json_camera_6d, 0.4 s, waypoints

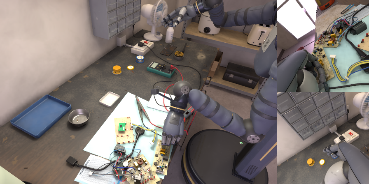R 153 -345 893, -73 68 5, -36 -45 81, 96, tips 15 -12 123, 21 106 124, 4 106 125, -13 107 122, -28 104 102. L 102 201 720, -14 80 59, 25 -55 80, 0, tips 17 -40 106, 19 -51 108, 7 -44 69, -10 -41 61, -21 -40 55. Camera 1383, 4 -76 -65
{"right": {"position": [0.153, -0.345, 0.893], "rotation": [-0.575, -0.578, -0.579, -0.364, -0.453, 0.814], "gripper": 0.096, "thumb": [0.015, -0.012, 0.123], "index": [0.021, 0.106, 0.124], "middle": [0.004, 0.106, 0.125], "ring": [-0.013, 0.107, 0.122], "little": [-0.028, 0.104, 0.102]}, "left": {"position": [0.102, 0.201, 0.720], "rotation": [-0.959, -0.255, 0.122, 0.247, -0.548, 0.799], "gripper": 0.000, "thumb": [0.017, -0.040, 0.106], "index": [0.019, -0.051, 0.108], "middle": [0.007, -0.044, 0.069], "ring": [-0.010, -0.041, 0.061], "little": [-0.021, -0.040, 0.055]}}

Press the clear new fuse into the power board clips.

{"right": {"position": [0.154, -0.345, 0.893], "rotation": [-0.575, -0.578, -0.579, -0.364, -0.453, 0.814], "gripper": 0.096, "thumb": [0.015, -0.012, 0.123], "index": [0.021, 0.106, 0.124], "middle": [0.004, 0.106, 0.125], "ring": [-0.013, 0.107, 0.122], "little": [-0.028, 0.104, 0.102]}, "left": {"position": [0.102, 0.206, 0.726], "rotation": [-0.959, -0.255, 0.122, 0.247, -0.548, 0.799], "gripper": 0.000, "thumb": [0.017, -0.041, 0.105], "index": [0.019, -0.049, 0.107], "middle": [0.007, -0.044, 0.068], "ring": [-0.010, -0.041, 0.062], "little": [-0.021, -0.040, 0.055]}}
